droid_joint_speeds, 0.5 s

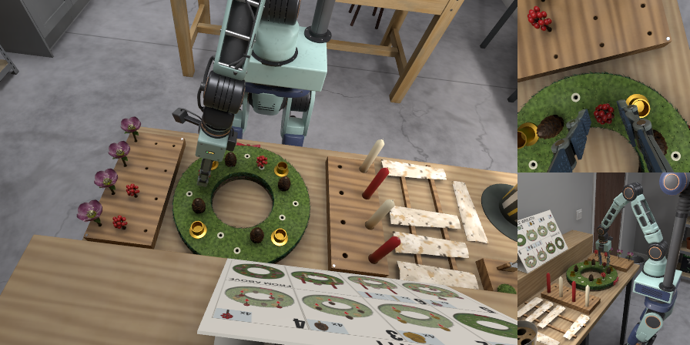R joints 2 28 -10 121 -14 30 89, 430 -135 57, 0 -21 -98, -100 -4 1, 46. Torso joints 425. Base. Camera 853 6 716, -56 0 -83, -11 99 7

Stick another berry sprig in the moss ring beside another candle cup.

[0.27, -0.03, 0.01, -0.32, 0.10, 0.28, -0.36, 0.67, 0.000, 0.000, 0.000, 0.000]
